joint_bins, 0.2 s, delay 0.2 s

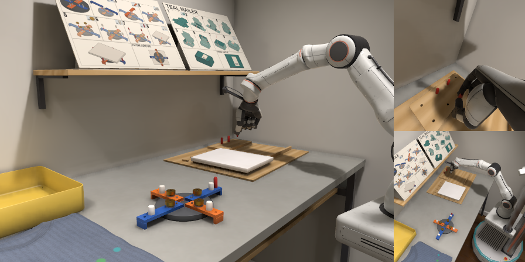R joints -1 34 77 -48 47 70, 840 -44 72, 22 15 -96, 58 -81 1, 0, tips 24 52 154, 26 79 157, 9 64 89, -15 61 80, -31 59 73. Torso joints 368. Base. Camera -278 972 358, 81 -56 -18, -57 -82 0

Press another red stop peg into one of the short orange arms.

112 107 156 114 138 154 0 128 128 128 128 128 128 128 128 128 128 128 128 128 128 128 128 128 128 128
